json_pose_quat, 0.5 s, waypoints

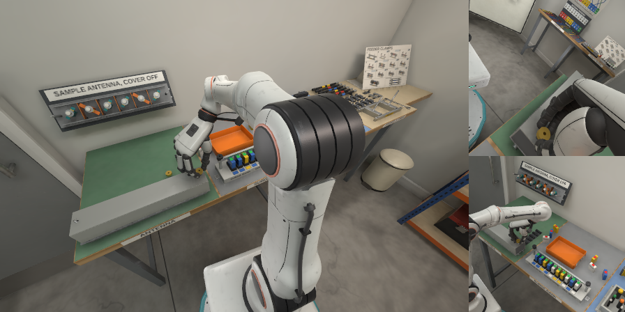R 461 121 112, -2 0 -100, -42 91 1, 16, tips 20 47 177, 33 85 178, 8 85 178, -15 61 79, -31 59 72. Base. Camera 18 131 611, 67 -23 -71, -32 -95 0
{"arm": {"position": [0.461, 0.121, 0.112], "rotation": [0.010, 0.217, -0.976, -0.004], "gripper": 0.016, "thumb": [0.020, 0.047, 0.177], "index": [0.033, 0.085, 0.178], "middle": [0.008, 0.085, 0.178], "ring": [-0.015, 0.061, 0.079], "little": [-0.031, 0.059, 0.072]}, "base": [0.000, 0.000, 0.000]}

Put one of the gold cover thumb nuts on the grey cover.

{"arm": {"position": [0.461, 0.121, 0.104], "gripper": 0.001, "thumb": [0.021, 0.052, 0.175], "index": [0.033, 0.081, 0.177], "middle": [0.009, 0.083, 0.178], "little": [-0.030, 0.059, 0.072]}}
